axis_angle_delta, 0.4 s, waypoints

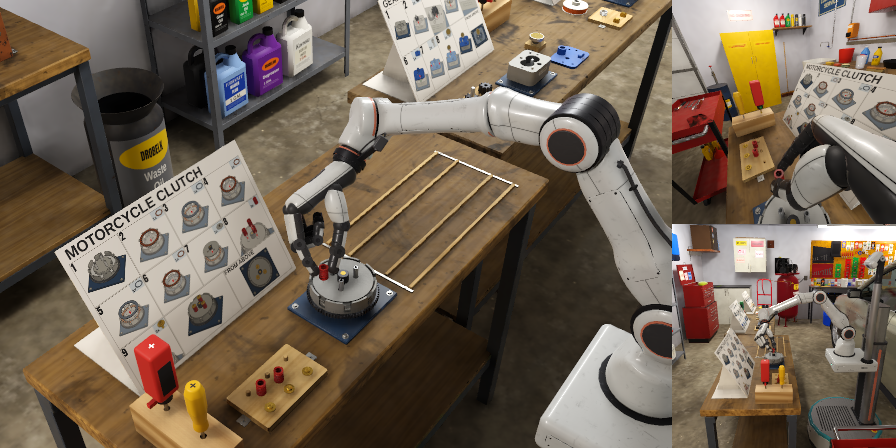R 631 222 139, -49 41 -77, 65 76 0, 3, tips 21 48 177, 23 83 179, 9 62 99, -14 58 88, -31 57 79. Base. Camera -9 1026 1108, 46 -61 -65, -80 -61 0

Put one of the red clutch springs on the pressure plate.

position: 2.4 -5.5 -0.9; rotation: 0.01 0.10 1.00 9.1; gripper: 0.0; thumb: 0.0 0.5 -0.1; index: 0.0 -0.4 -0.1; middle: 0.0 0.0 0.0; ring: 0.0 0.0 0.0; little: 0.0 0.0 0.0
base: 0.0 0.0 0.0
